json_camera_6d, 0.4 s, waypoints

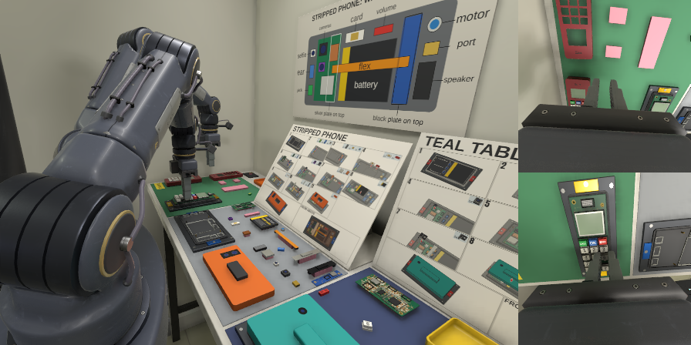R -233 70 846, -2 96 27, 49 25 -83, 12. L -196 -40 1054, -2 96 28, 49 25 -83, 18. Base. Camera 348, 3 -96 -28
{"right": {"position": [-0.233, 0.070, 0.846], "rotation": [0.870, -0.117, 0.479, 0.492, 0.250, -0.834], "gripper": 0.012}, "left": {"position": [-0.196, -0.040, 1.054], "rotation": [0.870, -0.117, 0.479, 0.493, 0.250, -0.833], "gripper": 0.018}, "base": [0.000, 0.000, 0.000]}

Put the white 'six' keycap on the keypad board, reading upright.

{"right": {"position": [-0.233, 0.070, 0.846], "rotation": [0.870, -0.117, 0.479, 0.492, 0.250, -0.834], "gripper": 0.027}, "left": {"position": [-0.196, -0.040, 1.054], "rotation": [0.870, -0.118, 0.479, 0.493, 0.251, -0.833], "gripper": 0.018}, "base": [0.000, 0.000, -0.001]}
